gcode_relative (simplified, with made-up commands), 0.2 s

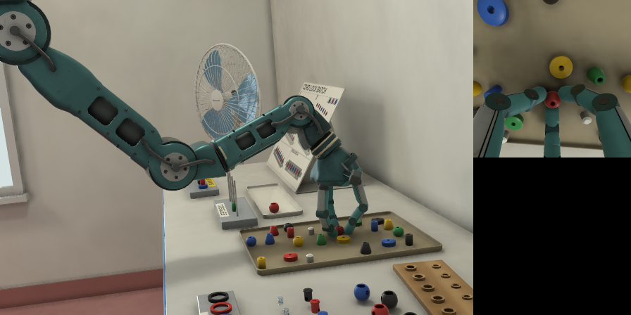R 628 -10 800, 0 0 -100, -86 51 0, 18, tips 0 -17 153, 16 9 153, -15 8 153. Base. Camera 182 -1030 1163, 23 96 -18, 96 -25 -9

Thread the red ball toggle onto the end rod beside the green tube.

G91 G1 X0.0 Y0.0 Z0.0 A0.0 B0.0 C0.0 S1.4
M100 (thumb) 0.0 4.7 -2.2
M100 (index) -6.1 -4.0 -3.6
M100 (middle) 6.3 -4.2 -3.3
